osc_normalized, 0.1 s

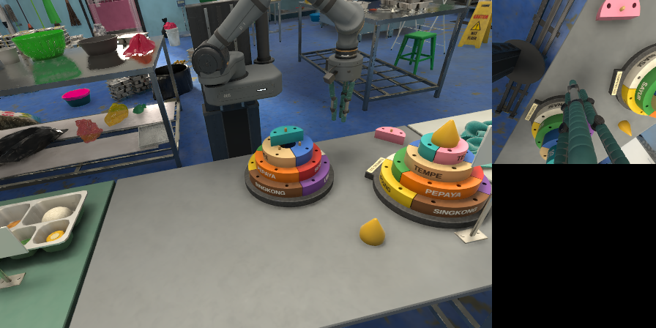R 326 336 135, 0 0 -100, 23 97 0, 22. Base. Camera 1135 -92 582, -81 9 -57, 18 98 -10

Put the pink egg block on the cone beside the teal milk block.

[0.000, 0.000, 0.000, 0.000, 0.000, 0.000, 0.66, 0.001, 0.187, 0.000]
